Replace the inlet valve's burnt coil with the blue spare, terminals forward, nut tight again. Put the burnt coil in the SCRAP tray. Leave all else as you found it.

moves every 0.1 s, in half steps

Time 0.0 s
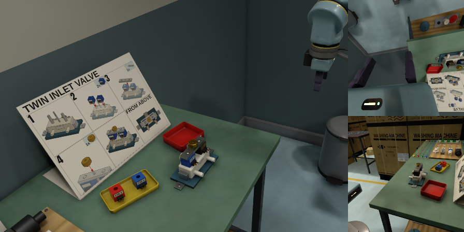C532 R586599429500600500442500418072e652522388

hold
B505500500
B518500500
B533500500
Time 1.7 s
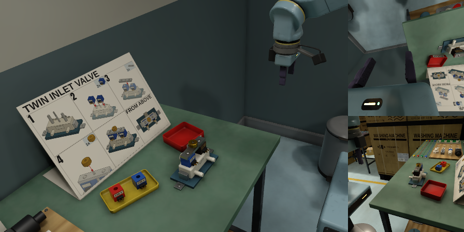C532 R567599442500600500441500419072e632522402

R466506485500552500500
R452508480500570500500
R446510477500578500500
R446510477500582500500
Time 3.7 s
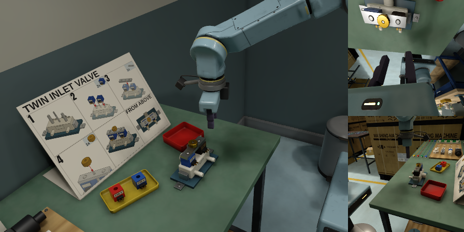C532 R513608420500600500529500596038e588532406

R484504493500524500500
R484504493500522500500e482508485
R485504495500522500500e480510464
R484504493500524500500e478512448
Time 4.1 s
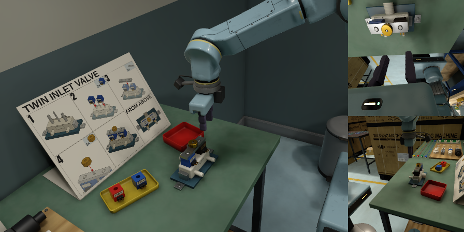C532 R509609419500600500546500589038e585533402

R484508491500526500500e474516438
R482514494500528500500e469524433
R480518492500528500500e464530430
R480522492500528500500e462536431
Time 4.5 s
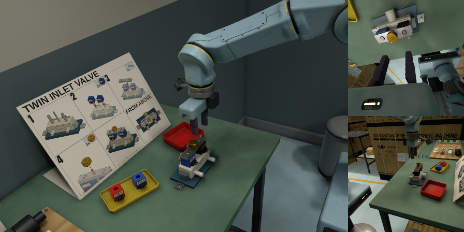C532 R505612417500600499563500577038e578538388

R484522493502524502500e466534440
R491526498e476528456
R500524500500504500500e484518475
R500514502e492510490
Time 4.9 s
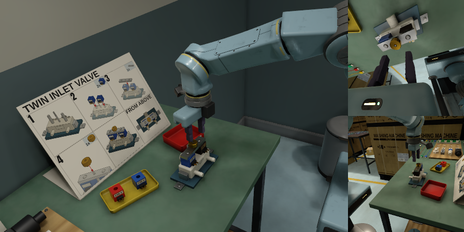C532 R503617416500600500571500570038e572544378

hold
hold
hold
R496506501
R491512504e484514491
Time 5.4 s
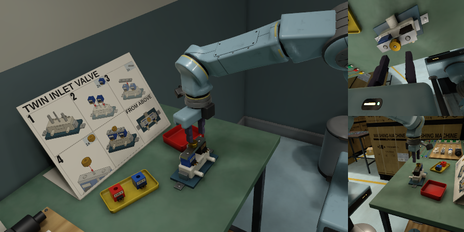C532 R503618416500600500571500570038e571545378

R487520505e476524483
R486526503e475528479
R490528502e479526480
R496524499e483522481
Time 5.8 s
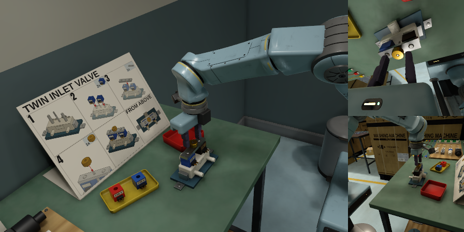C532 R500623417500600500572500570038e566551374

R497516497e490516484
R497510497e493512487
R498504498
hold
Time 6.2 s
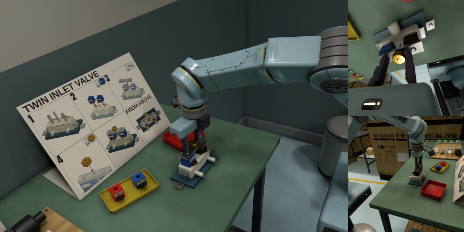C532 R500626416500600500571500570038e564553371

hold
R500500500500500500479
hold
hold
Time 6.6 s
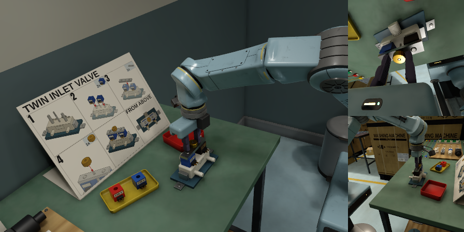C532 R500626416500600500571500570029e564553371

hold
hold
hold
hold
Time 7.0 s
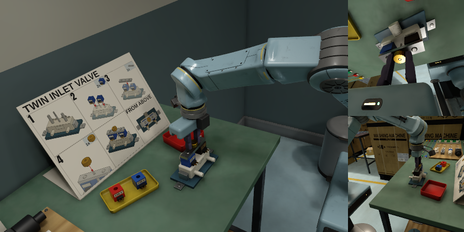C532 R499626416500600500571500570024e564553371

R502500502500500500490
hold
hold
hold
hold
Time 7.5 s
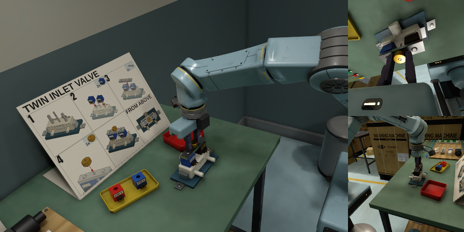C532 R499626416500600500571500570024e564553371

R499500504502474500500e495506495
R497500505502446500500
R493500506500416500500
R489500507500394500500
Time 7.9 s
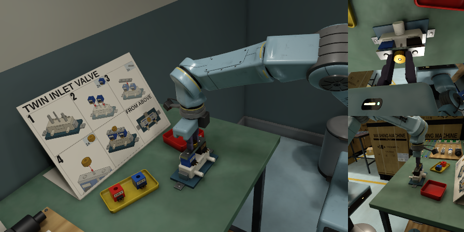C532 R499625417500600500542500591024e565552374

R488500503500382500500
R488500501500380500500
R487500497500380500500
R488500494502380500500
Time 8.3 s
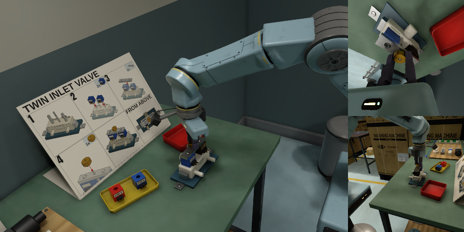C532 R496625417500600500456500590024e566548384

R490500492502380500500
R492500490500382500500
R495500489500382500500
R497500486500382500500
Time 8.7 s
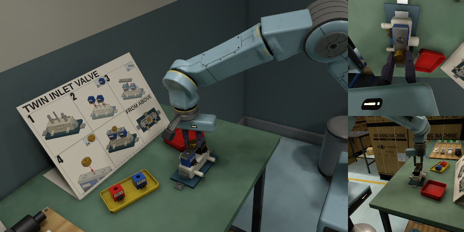C532 R494625415500600500403500522024e567545392

R499500488500380500500
R503500487500380500500e507494523
R506500488500380500500
R508500488500382500500
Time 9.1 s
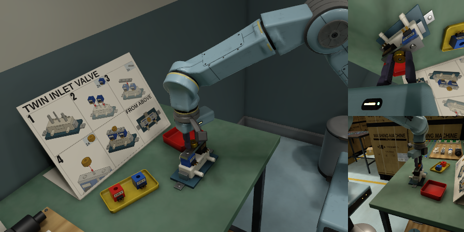C532 R495625413500600500422500438024e569544398

R510500492500384500500
R511500493500388500500
R511500495500388500500
R512500497500386500500
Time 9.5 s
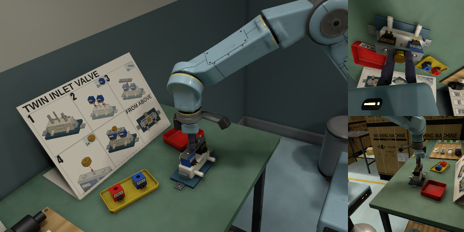C532 R497625412500600500496500400024e571542404

R512500499500388500500
R511500502500390500500
R509500504500392500500
R508500506500392500500
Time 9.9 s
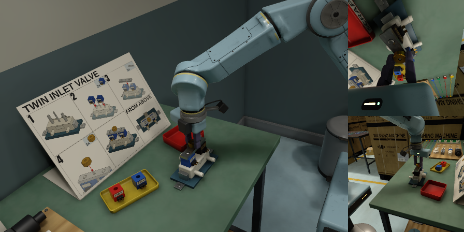C532 R499625412500600501571500429024e573541411

R506500507498392500500
R504500507498392500500
R502500508498392500500
R500500508500392500500e501502524
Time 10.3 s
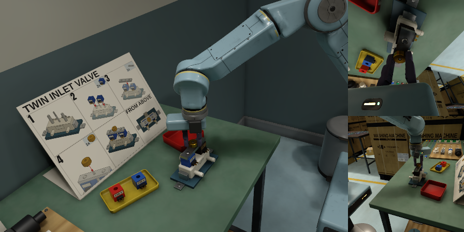C532 R500625415500600500600500503024e574541418

R498500509500394500500e499504525
R495500507498392500500e498508529
R493500506498392500500
R493500504498408500500
